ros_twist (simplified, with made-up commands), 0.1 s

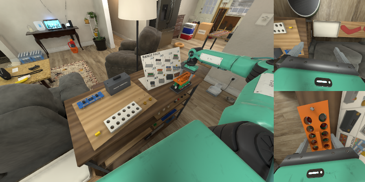R 516 -708 112, 0 1 -100, 99 15 0, 77. L 405 349 367, 0 0 -100, 0 100 0, 110. Base. Head -28 45. Camera 126 -39 599, 63 -33 -71, -46 -89 0

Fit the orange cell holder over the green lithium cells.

right_twist: {linear: {x: -0.008, y: 0.004, z: -0.056}, angular: {x: 0.00, y: 0.00, z: 0.00}}
right_gripper: {position: 0.066}
left_twist: {linear: {x: 0.000, y: 0.000, z: 0.000}, angular: {x: 0.00, y: 0.00, z: 0.00}}
left_gripper: {position: 0.110}
cmd_vel: {linear: {x: 0.000, y: 0.000}, angular: {z: 0.00}}
head: {pan: 0.00, tilt: 0.00}
